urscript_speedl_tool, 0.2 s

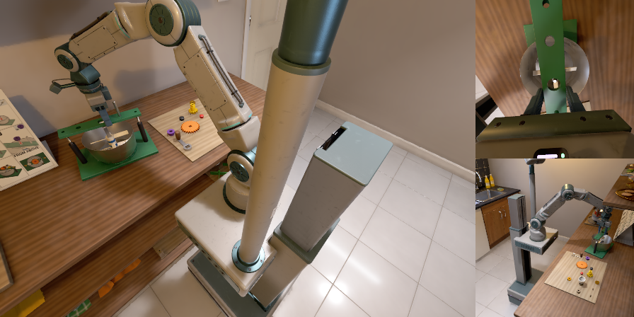R -452 502 631, 0 100 1, -55 -1 83, 44. Base. Camera 678, 4 74 68, 100 -6 0

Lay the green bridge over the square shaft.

speedl(in_tool([0.000, 0.005, 0.027, 0.00, 0.00, 0.00]), a=5)
rq_move(177)
set_base([0.000, 0.000, 0.00])
